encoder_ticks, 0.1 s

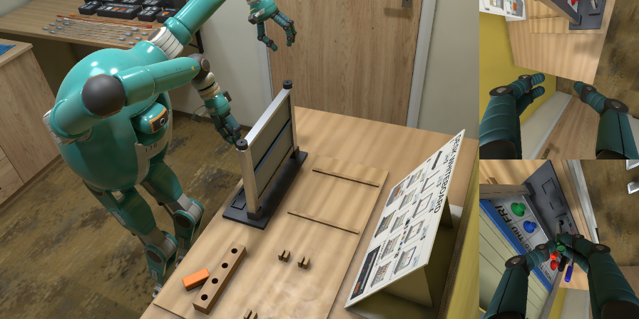R joints 141 45 -98 112 98 -72 -65, 458 -4 185, 36 -2 -93, -87 36 -34, 5, tips 0 -12 145, 12 9 146, -12 11 147. L joints 135 93 -79 112 -79 91 -130, 485 295 339, 46 1 -89, -89 0 -46, 45, tips 0 32 146, 12 -30 146, -12 -31 147. Torso joints 431. Base. Camera 1060 -836 980, -44 62 -65, 87 48 -14
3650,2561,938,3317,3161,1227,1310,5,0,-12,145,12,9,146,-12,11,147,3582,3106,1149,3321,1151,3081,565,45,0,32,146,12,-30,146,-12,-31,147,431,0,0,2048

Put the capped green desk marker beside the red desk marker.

3647,2569,940,3320,3160,1232,1303,0,0,-2,141,12,3,144,-12,2,143,3582,3106,1149,3321,1151,3082,565,45,0,31,146,12,-30,146,-12,-30,147,431,0,0,2048
